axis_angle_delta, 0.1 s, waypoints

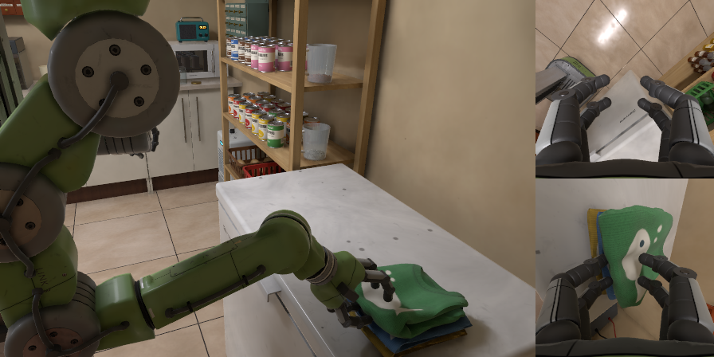R 456 -185 70, 72 2 -70, 70 2 72, 40, tips 18 -29 147, 18 27 147, -18 27 147, -18 -26 147. L 123 592 135, 1 9 -100, 71 71 7, 40, tips 18 28 147, 18 -28 147, -18 -28 147, -18 28 147. Base. Camera 82 -617 560, 33 85 -42, 93 -36 1

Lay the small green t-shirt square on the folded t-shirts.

right position: -2.4 0.0 0.2; rotation: -0.15 -0.99 -0.07 0.1; gripper: 4.1; thumb: 0.0 0.0 0.0; index: 0.0 0.1 0.0; middle: 0.0 0.1 0.0; ring: 0.0 -0.2 0.0
left position: 0.1 0.0 0.0; rotation: -0.66 0.69 -0.30 0.4; thumb: 0.0 0.0 0.0; index: 0.0 0.0 0.0; middle: 0.0 0.0 0.0; ring: 0.0 0.0 0.0
base: 0.1 0.1 0.0
